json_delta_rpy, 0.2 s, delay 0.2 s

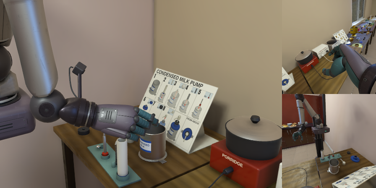R 347 -303 330, 81 18 -56, 35 -91 23, 36, tips 15 12 124, 15 82 125, 6 43 75, -10 40 66, -22 39 60. Base. Camera -54 -857 644, 55 77 -33, 81 -58 0

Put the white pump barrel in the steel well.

{"arm": {"position": {"x": 15.2, "y": 23.3, "z": -19.1}, "rotation": {"roll": 0.5, "pitch": 3.3, "yaw": 4.7}, "grip": 0.38}}
